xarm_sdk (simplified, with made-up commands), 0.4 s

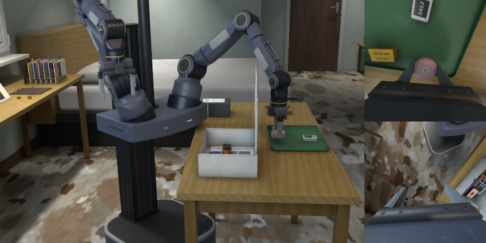R 269 -371 294, 0 0 -100, 30 96 0, 100. L 529 239 47, 0 0 -100, 70 -72 0, 58. Base. Camera 1513 -1223 643, -70 65 -30, 69 72 -4
right.set_servo_cartesian([268.9, -371.4, 294.0, -179.8, 0.1, 162.8])
right.set_gripper_position(773)
left.set_servo_cartesian([529.0, 238.9, 47.4, 179.8, -0.1, 44.3])
left.set_gripper_position(448)
base.move(0.0, 0.0, 0.0)

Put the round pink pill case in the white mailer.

right.set_servo_cartesian([268.8, -371.4, 294.0, -179.8, 0.1, 162.8])
left.set_servo_cartesian([503.5, 258.1, 127.2, 180.2, 0.5, 48.6])
left.set_gripper_position(436)
